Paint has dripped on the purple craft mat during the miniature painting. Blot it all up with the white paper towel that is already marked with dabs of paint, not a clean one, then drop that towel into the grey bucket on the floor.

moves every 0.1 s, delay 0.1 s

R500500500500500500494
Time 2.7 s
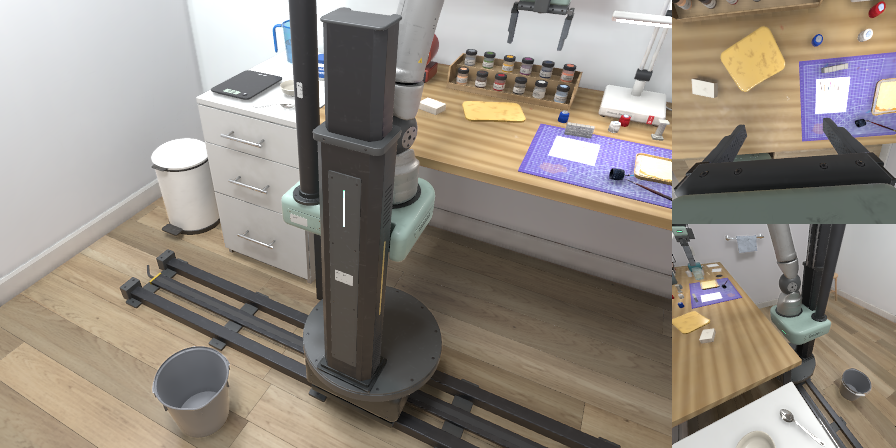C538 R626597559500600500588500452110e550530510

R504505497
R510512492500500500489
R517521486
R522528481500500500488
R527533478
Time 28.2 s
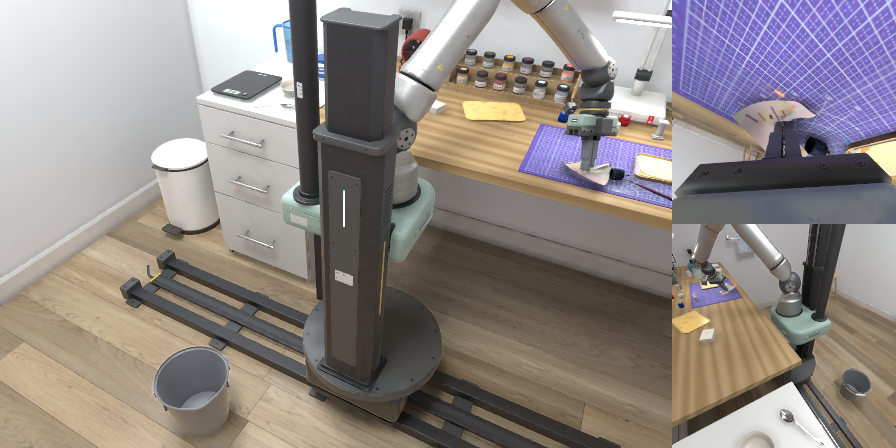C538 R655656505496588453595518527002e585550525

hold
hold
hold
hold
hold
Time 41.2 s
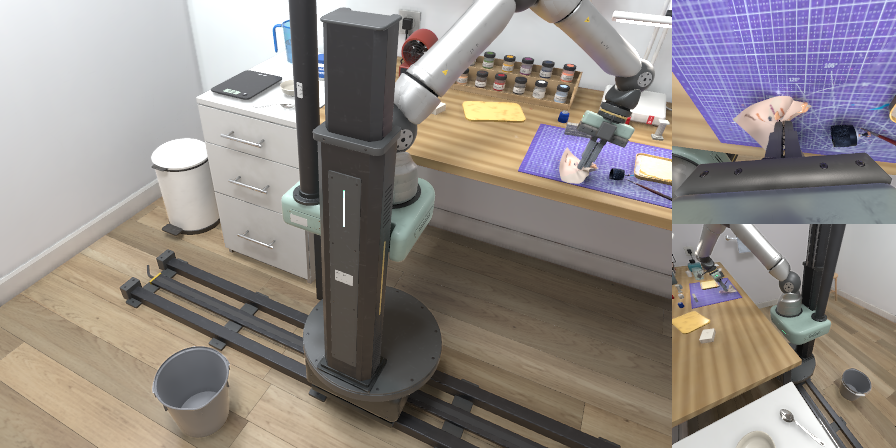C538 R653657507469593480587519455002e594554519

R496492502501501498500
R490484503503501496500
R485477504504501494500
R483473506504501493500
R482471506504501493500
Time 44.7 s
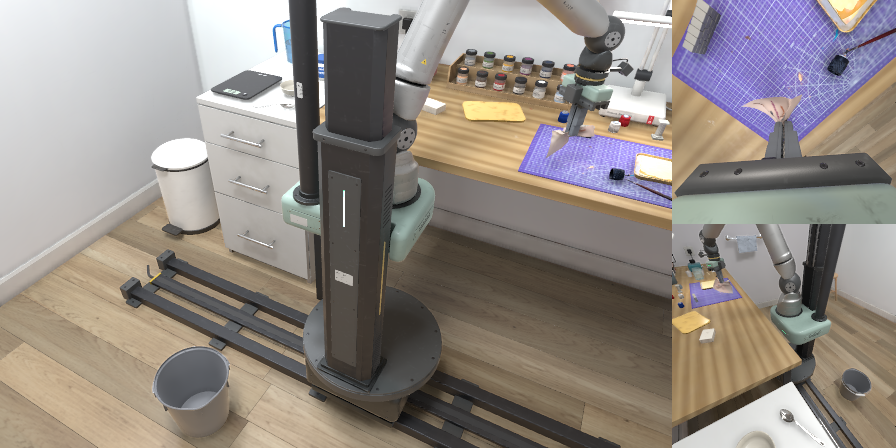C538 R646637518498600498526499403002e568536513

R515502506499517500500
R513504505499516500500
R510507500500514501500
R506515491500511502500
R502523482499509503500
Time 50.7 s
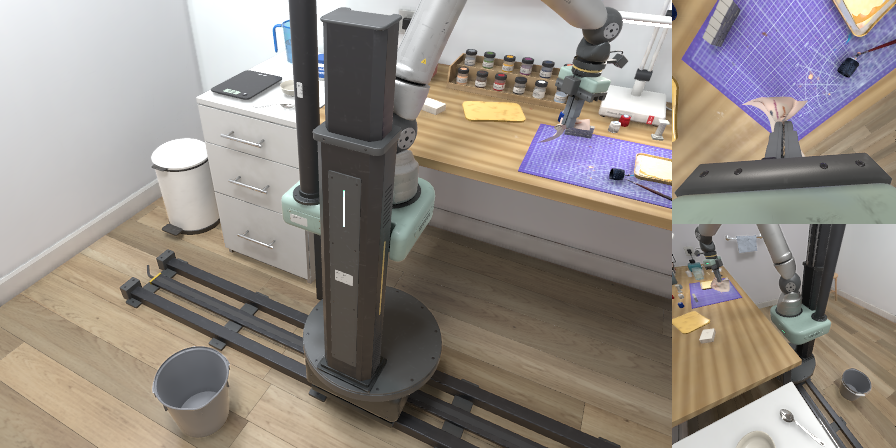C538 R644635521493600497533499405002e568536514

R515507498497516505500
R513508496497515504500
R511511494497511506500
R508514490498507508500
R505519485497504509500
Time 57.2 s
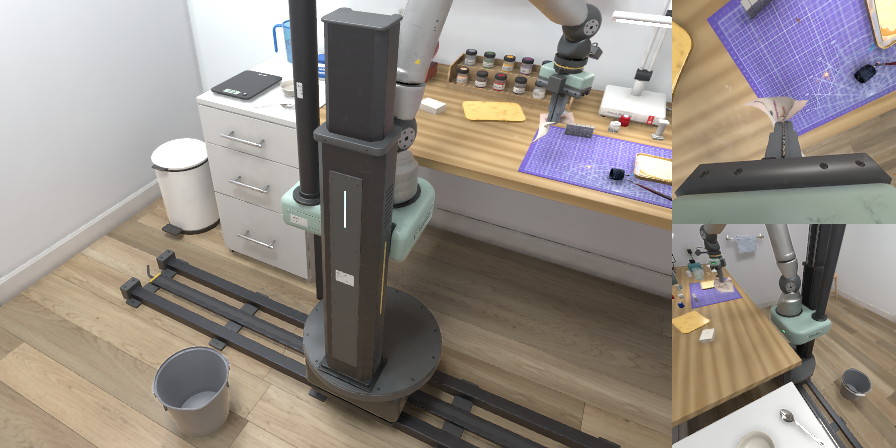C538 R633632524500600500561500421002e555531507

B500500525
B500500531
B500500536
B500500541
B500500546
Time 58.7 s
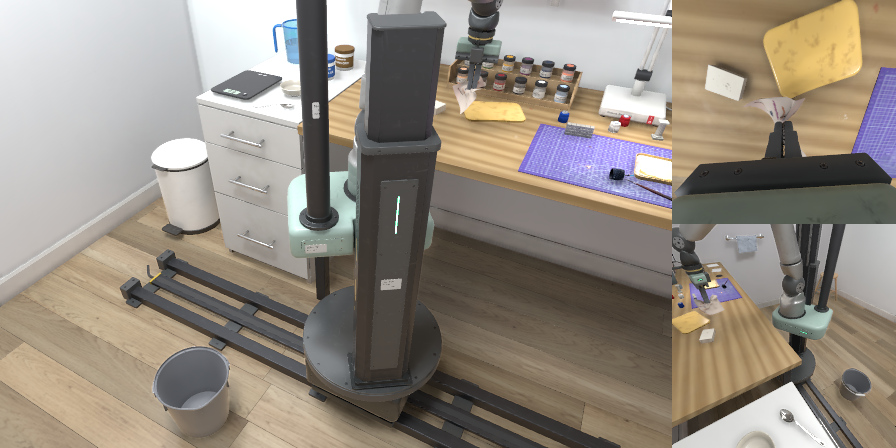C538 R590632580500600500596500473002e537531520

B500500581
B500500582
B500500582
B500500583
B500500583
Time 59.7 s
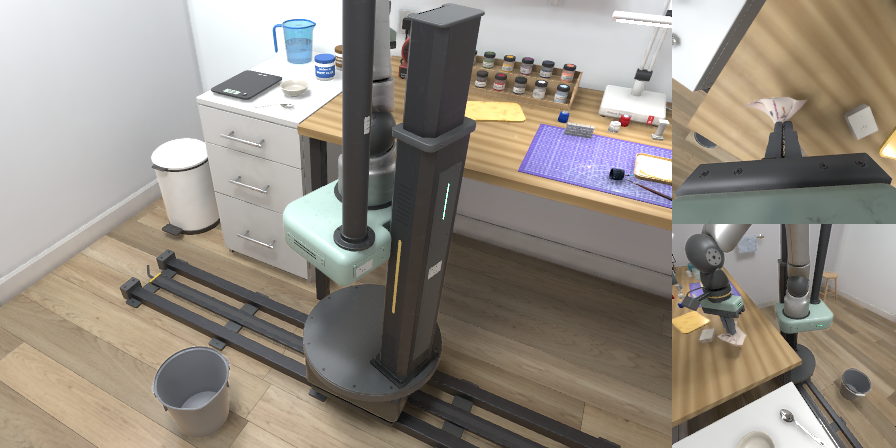C538 R521632599500600500593500536002e514531519

B500500576
B500500574
B500500571
B500500568
B500500564
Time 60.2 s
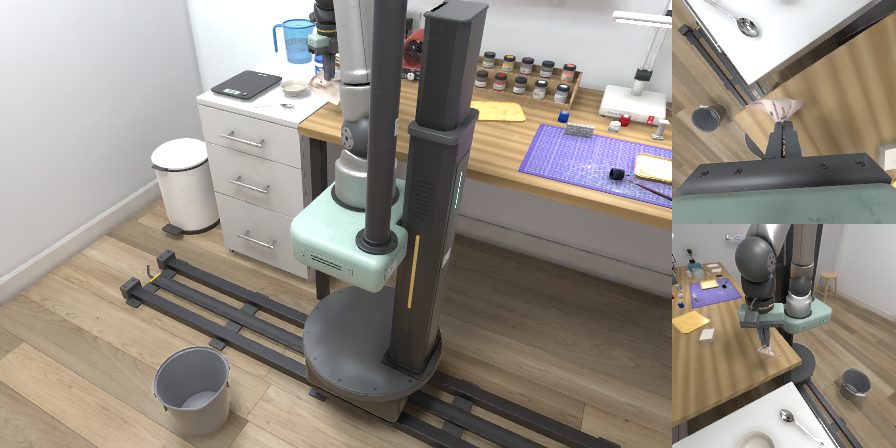C538 R489632593500600500579500561002e506531514

B500500561
B500500557
B500500552
B500500548
B500500543
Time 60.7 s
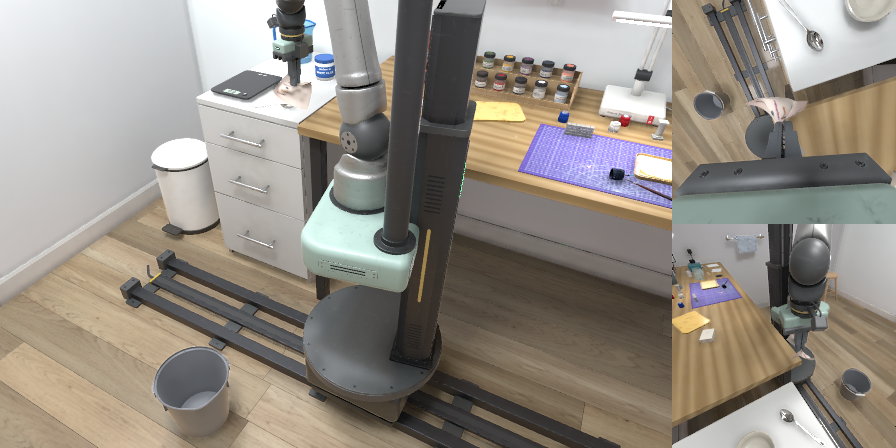C538 R469632583500600500566500575002e501531510

B500500538
B500500533
B500500529
B500500523
B500500517
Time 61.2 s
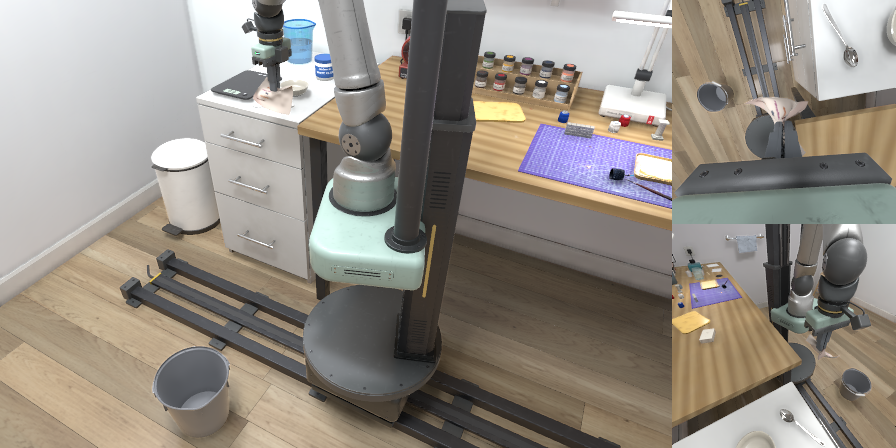C538 R457632575500600500555500583002e498531506

B500500512
B500500507
hold
hold
hold
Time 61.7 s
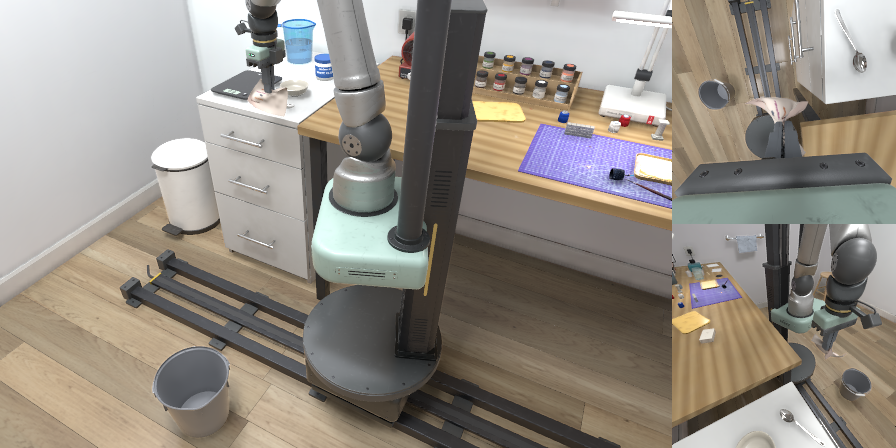C538 R454632572500600500552500585002e497531505

R495504490
R488508479500499500500
R482512470500498500500
R479517464500498500500
R477521459500498500500
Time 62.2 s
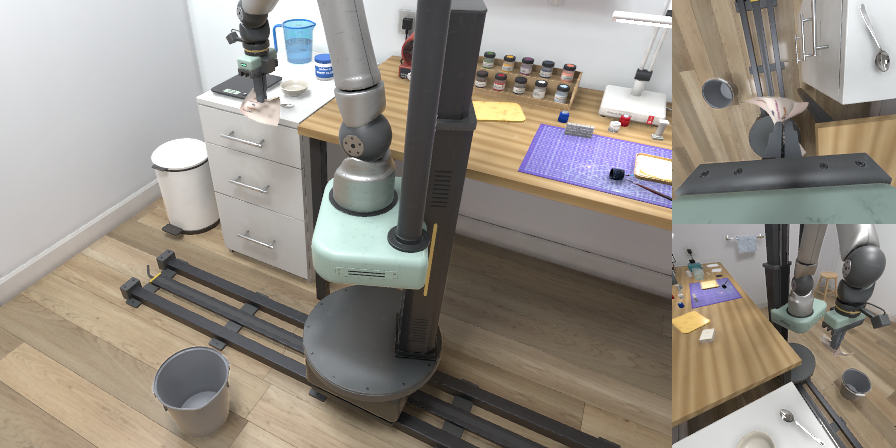C538 R448637562500600500551500586002e497530503

R477523458500498500500
R478526459500498500500
R479528460500498500500
R480530462499498501500
R481532463499498501500
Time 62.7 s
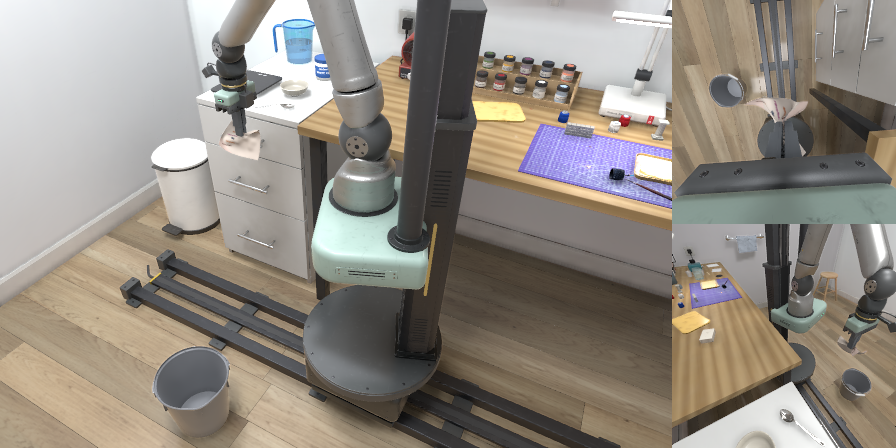C538 R436651539500600501548499588002e491531499

R483534464500498500500
R483536465500498500500
R484537466500498500500
R484537467500498500500
R484537467500498501500
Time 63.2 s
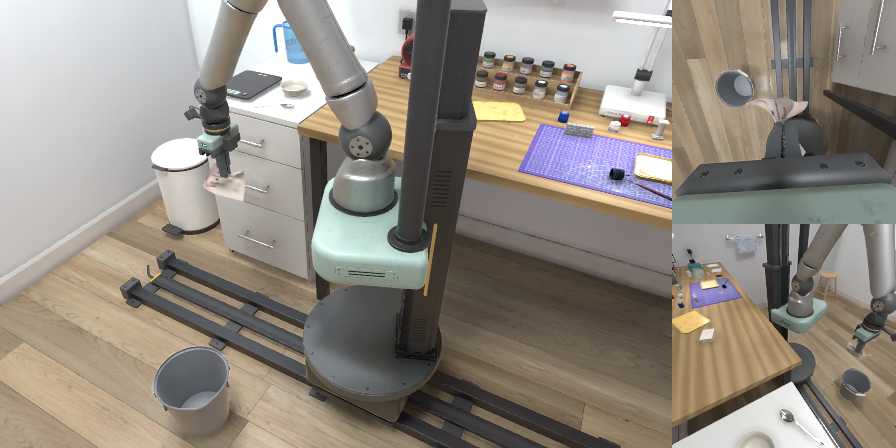C538 R425673517501600500544499590002e471539497

R484537467500497501500
R484537466
R484538466499498500500
R484538466499498500500
R484537467500498500500
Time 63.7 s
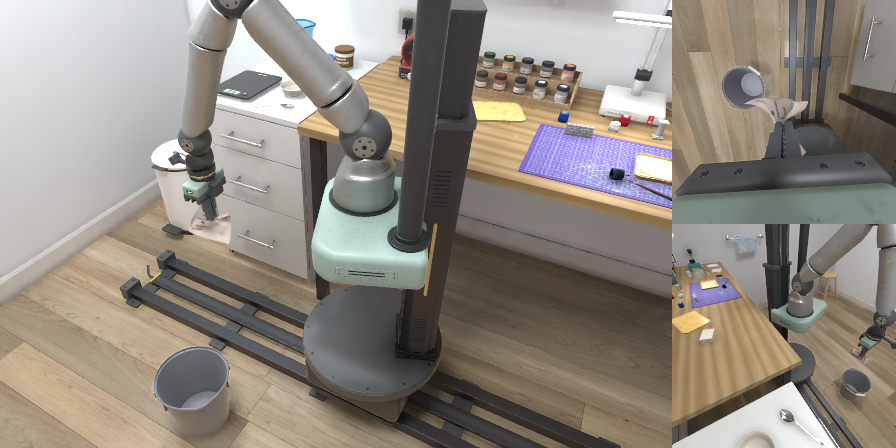C538 R417695498500600500540500591002e452553491

R484537466500498501500
R484538467500498501500
R484538467500497500500
R484537467
R484537467500498501500
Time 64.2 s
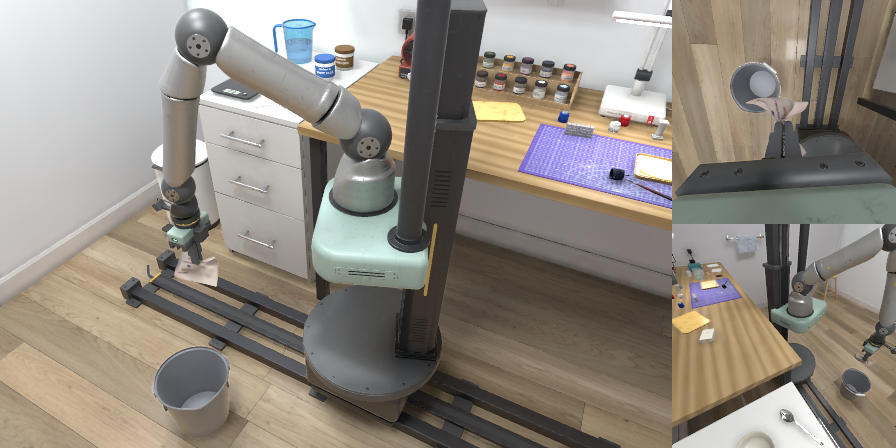C538 R409714481501600500537500593002e439568480

R485538466500498501500
R485539468500498500500
R486541471500498500500
R488544475499498501500
R489546478499498501500
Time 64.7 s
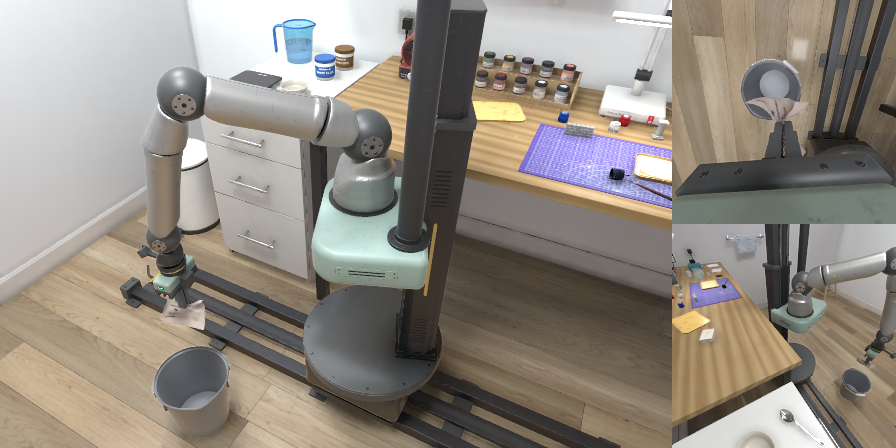C538 R400739463500600500533500594002e428594464

R491549482
R494550485500499500500
R495551490
R497552494
R498552497
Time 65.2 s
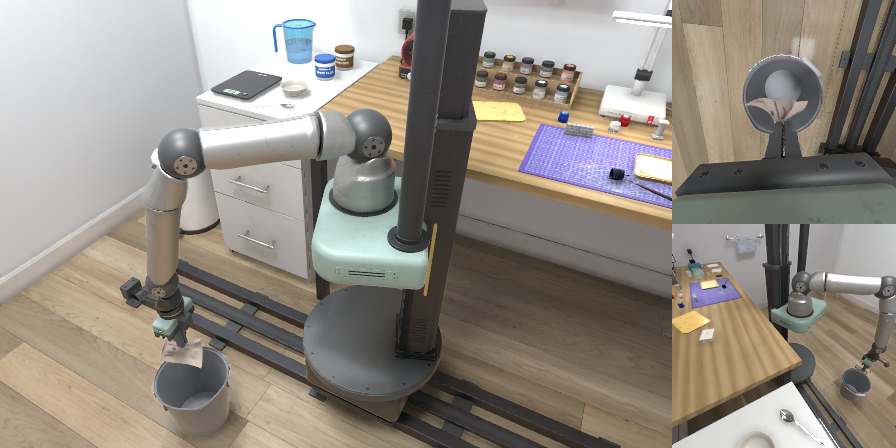C538 R397765455501600500532500595002e426617459

R499552499
R500549500
R500544500
R499533500
R500523500
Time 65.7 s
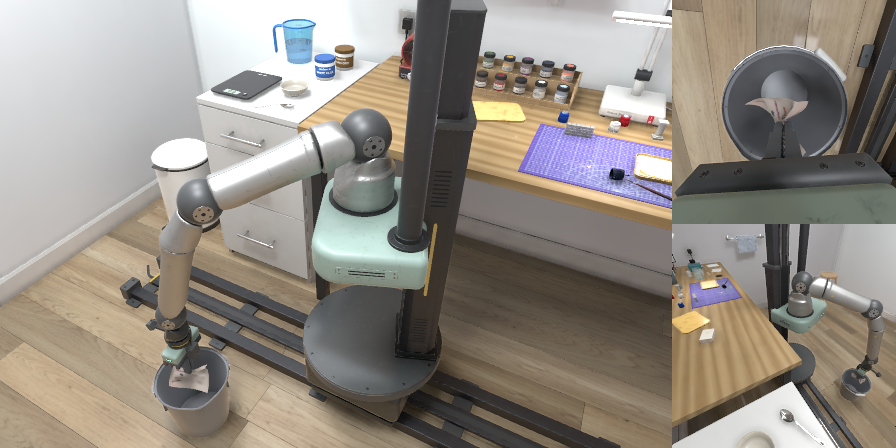C538 R396793455501600500532500595002e430650460

R500511500
R500503500
hold
hold
hold
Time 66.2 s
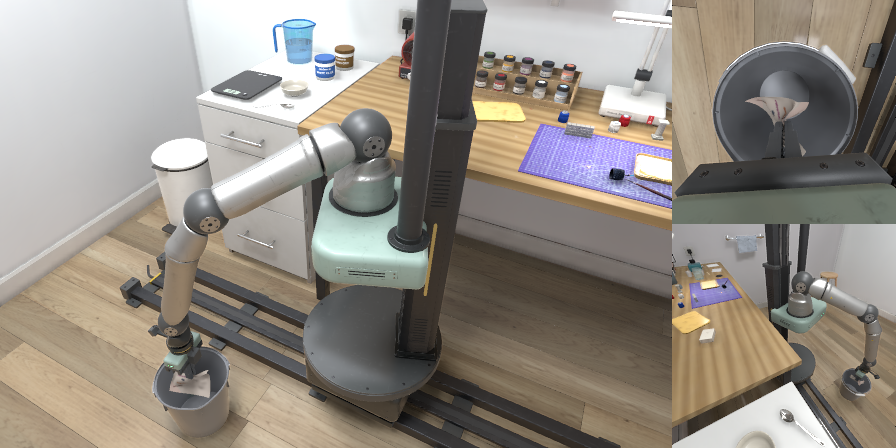C538 R396796455500600500532500595002e431654460

R500500500500500500533
hold
hold
hold
R500500500500500500535
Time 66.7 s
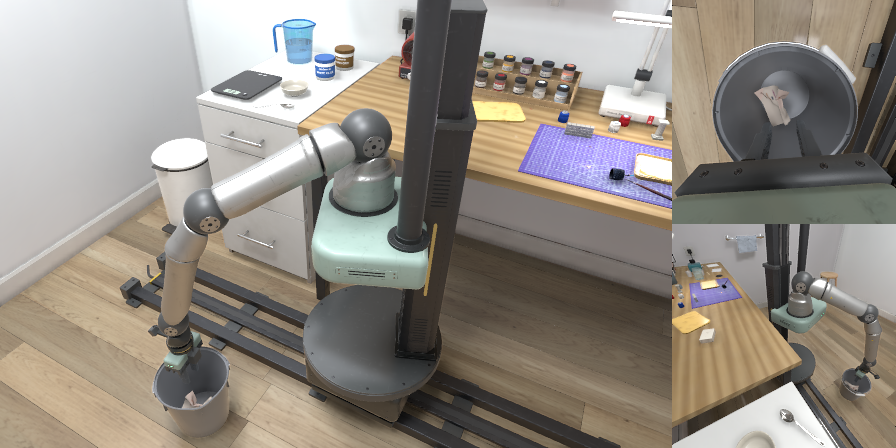C538 R396796455500600500532500595035e431654460

hold
R500499500
hold
hold
R500494500
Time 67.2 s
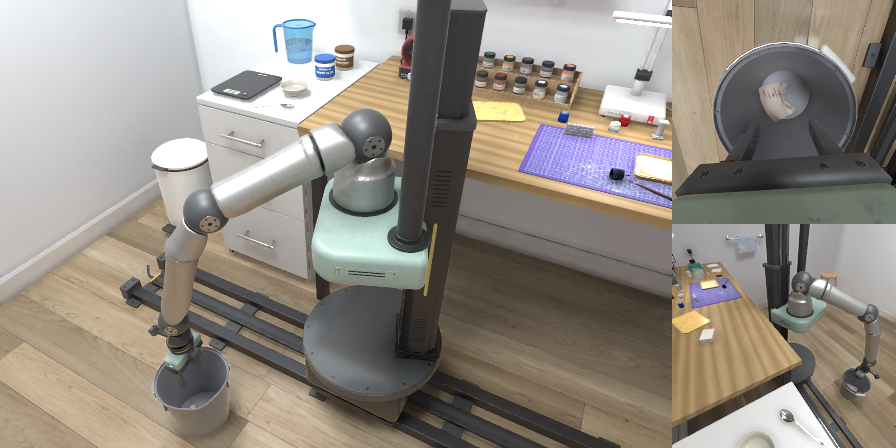C538 R396795455500600500532500595070e431653460

R500485500
R499474500
R500465500
R500462500
R500465500
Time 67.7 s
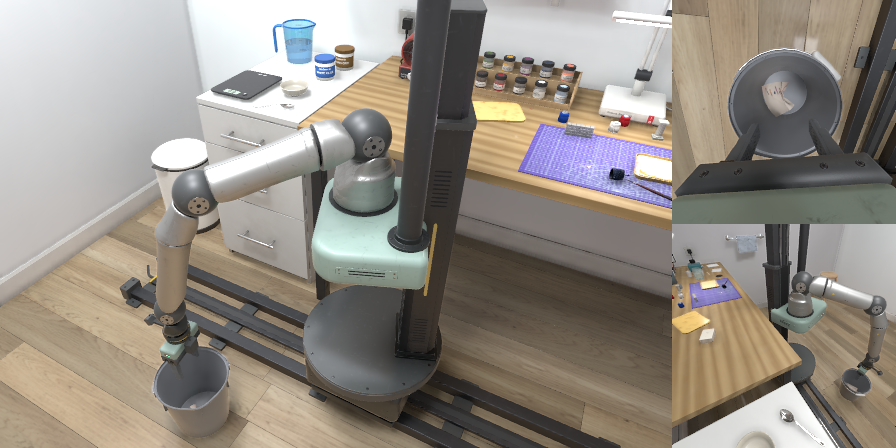C538 R396780455500600500532500595070e427636459

R500472500
R500480500
R500489500
R500496500
hold
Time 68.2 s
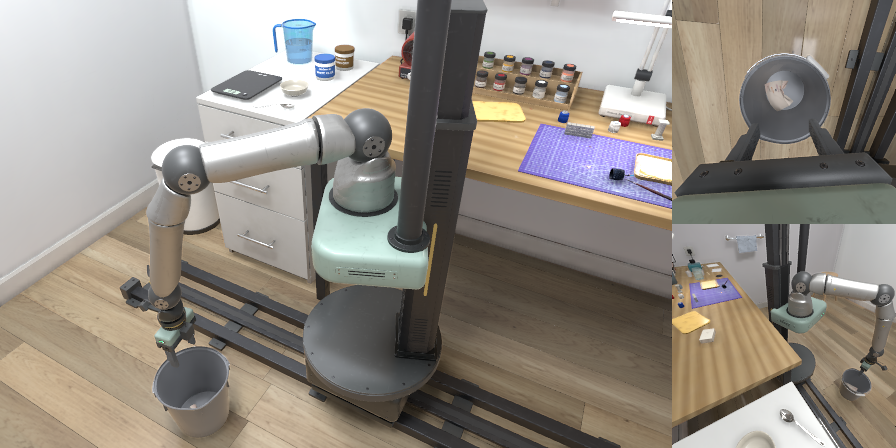C538 R396771455500600500532500595070e426626459

R500500500
hold
hold
hold
hold
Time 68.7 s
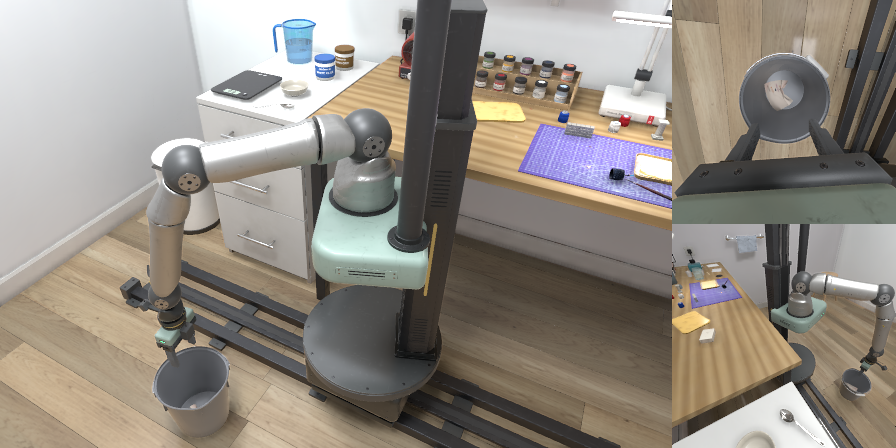C538 R396771455500600500532500595070e426626459

hold
hold
hold
hold
hold
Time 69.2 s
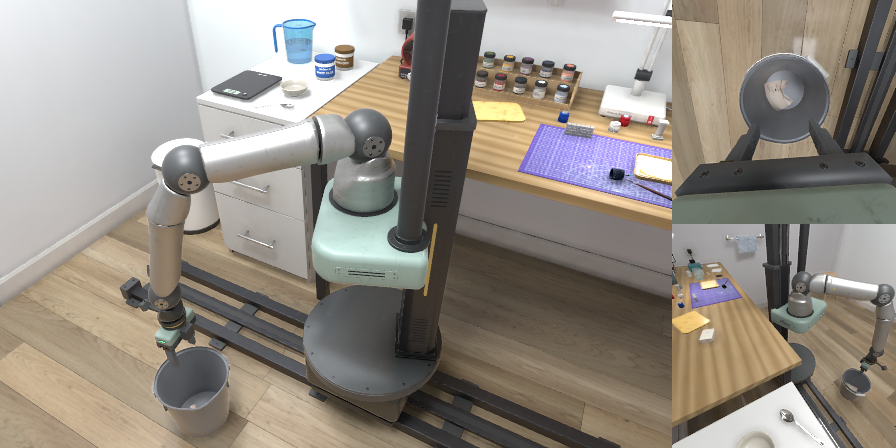C538 R396771455500600500532500595070e426627459

hold
hold
hold
hold
hold
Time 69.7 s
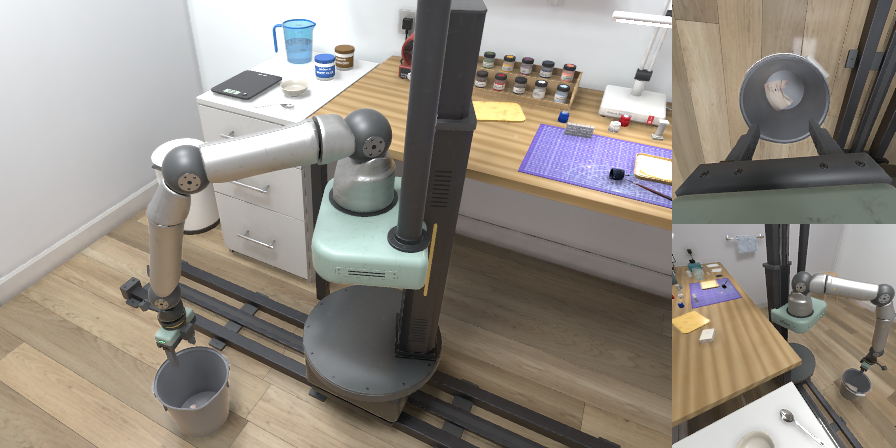C538 R396771455500600500532500595070e426627459

done
